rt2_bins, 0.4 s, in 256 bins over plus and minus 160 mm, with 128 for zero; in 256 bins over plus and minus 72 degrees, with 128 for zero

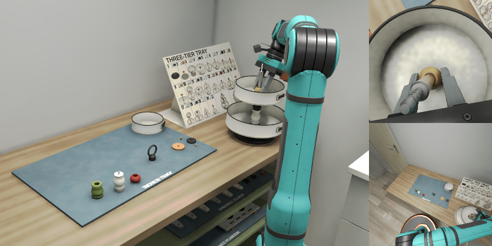R 632 -1 947, -21 36 -91, 87 50 0, 32. Camera -835 310 1497, 90 -2 -43, 0 -100 4

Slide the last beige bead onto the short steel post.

0 128 128 128 128 128 128 151
